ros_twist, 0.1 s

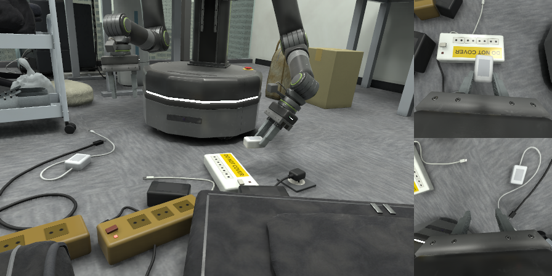R 419 -151 213, 9 12 -99, 32 -94 -8, 54. L 384 295 108, 25 -51 -82, -90 -44 0, 39. Camera 1262 321 433, -91 -21 -36, -24 97 5

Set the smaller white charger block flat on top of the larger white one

right_twist: {linear: {x: 0.026, y: 0.027, z: -0.025}, angular: {x: 0.19, y: -0.18, z: 0.67}}
right_gripper: {position: 0.054}
left_twist: {linear: {x: 0.059, y: -0.184, z: 0.002}, angular: {x: -0.01, y: -0.09, z: -0.34}}
left_gripper: {position: 0.028}
